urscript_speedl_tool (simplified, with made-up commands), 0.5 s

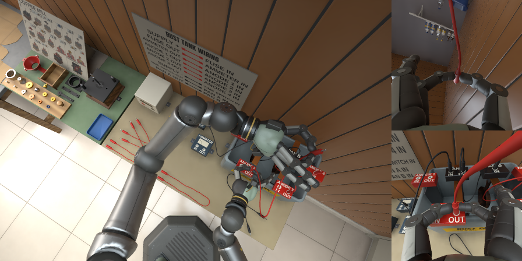R 222 948 103, 44 44 78, 87 0 -49, 7, tips 0 -15 128, 23 77 145, 0 9 130, -23 80 145. L 278 550 93, 91 -6 -42, 42 27 87, 6, tips 0 14 128, 23 -77 145, 0 -10 132, -23 -85 142. Base. Camera 1969, -1 96 27, 100 1 0

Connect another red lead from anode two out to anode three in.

right: speedl(in_tool([0.001, -0.001, 0.000, -0.01, 0.00, -0.01]), a=5)
right: rq_move(217)
right: set_thumb([0.000, -0.017, 0.000])
right: set_index([0.000, 0.016, -0.008])
right: set_middle([0.000, 0.022, 0.001])
right: set_ring([0.000, 0.016, -0.008])
left: speedl(in_tool([0.000, 0.000, 0.000, 0.00, 0.00, 0.00]), a=5)
left: rq_move(255)
left: set_thumb([0.000, 0.000, 0.000])
left: set_index([0.000, 0.000, 0.000])
left: set_middle([0.000, 0.000, 0.000])
left: set_ring([0.000, 0.000, 0.000])
set_base([0.000, 0.000, 0.000])
